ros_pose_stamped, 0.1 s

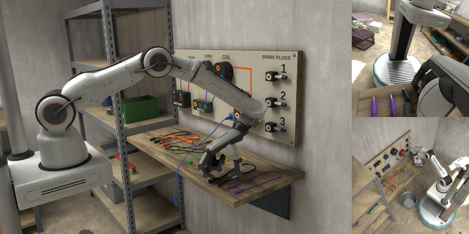R 553 -212 777, -19 -25 -95, -81 59 0, 28, tips 23 32 155, 23 102 156, 9 62 106, -14 57 94, -30 55 85. Base. Camera -118 -1049 1315, 49 83 -26, 85 -52 -7
pose: {position: {x: 0.5529, y: -0.2115, z: 0.7771}, orientation: {x: 0.445, y: -0.881, z: 0.072, w: 0.143}}
gripper: {position: 0.0284}
thumb: {thumb_x: 0.0235, thumb_y: 0.0319, thumb_z: 0.1547}
index: {index_x: 0.0232, index_y: 0.1016, index_z: 0.1560}
middle: {middle_x: 0.0091, middle_y: 0.0616, middle_z: 0.1055}
ring: {ring_x: -0.0141, ring_y: 0.0569, ring_z: 0.0936}
little: {little_x: -0.0301, little_y: 0.0554, little_z: 0.0845}
base: {forward: 0.0000, left: 0.0000, turn_left: 0.000}

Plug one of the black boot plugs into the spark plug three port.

pose: {position: {x: 0.5498, y: -0.2130, z: 0.7739}, orientation: {x: 0.451, y: -0.878, z: 0.073, w: 0.143}}
gripper: {position: 0.0286}
index: {index_x: 0.0232, index_y: 0.1016, index_z: 0.1559}
middle: {middle_x: 0.0083, middle_y: 0.0617, middle_z: 0.1052}
ring: {ring_x: -0.0143, ring_y: 0.0577, ring_z: 0.0938}
little: {little_x: -0.0305, little_y: 0.0564, little_z: 0.0838}
base: {forward: 0.0002, left: 0.0000, turn_left: 0.000}
